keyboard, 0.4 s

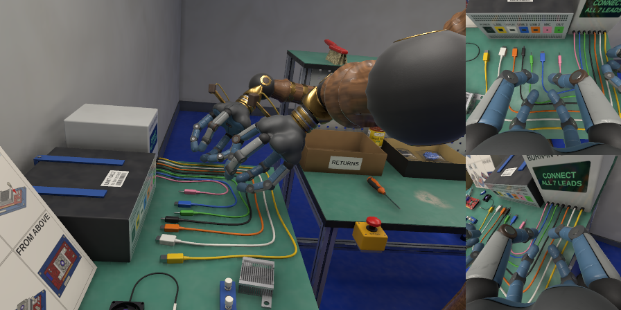R -46 394 927, -55 56 -62, 11 78 61, 36, tips 0 -28 179, 28 0 179, 0 27 179, -27 0 179. L 41 367 739, -68 74 -3, -55 -48 69, 35, tips 0 27 179, 28 0 179, 0 -28 179, -27 0 179. Camera 454, 3 39 92, 100 -8 0

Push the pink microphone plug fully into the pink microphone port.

L> a48 f14 w40 e1 l4 x15 thumb 0 -6 0 index -6 0 0 middle 0 6 0 ring 6 0 0
